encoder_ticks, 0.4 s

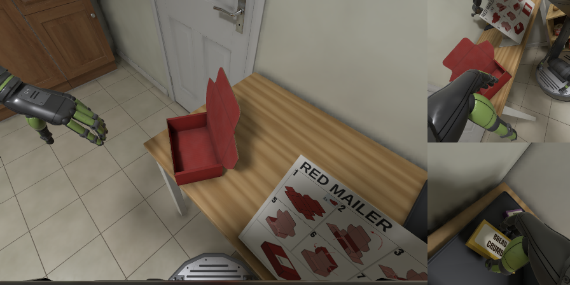R joints 77 84 -115 71 66 -71 126, 263 -717 832, 1 0 -100, -59 -81 -1, 54, tips 16 9 124, 21 78 126, 4 78 125, -13 76 122, -28 77 109. L joints 55 76 -46 102 119 -86 -65, 381 321 1035, -1 -1 -100, 1 100 -1, 96, tips 16 13 123, 21 -106 124, 4 -106 126, -13 -107 122, -27 -101 104. Torso joints 460. Base. Head 0 54. Camera 95 -1 1419, 59 0 -81, 0 -100 0
2919,3007,743,2853,2801,1240,3485,54,16,9,124,21,78,126,4,78,125,-13,76,122,-28,77,109,2670,2908,1523,3212,3398,1072,1306,96,16,13,123,21,-106,124,4,-106,126,-13,-107,122,-27,-101,104,460,0,0,2048,2048,2664

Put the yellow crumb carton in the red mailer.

2978,3084,815,3076,2694,1120,3474,39,16,22,124,21,69,124,4,74,124,-13,74,121,-28,75,109,2670,2907,1523,3211,3398,1072,1306,96,15,12,124,21,-105,124,4,-107,126,-13,-107,121,-28,-105,102,460,0,0,2048,2048,2663
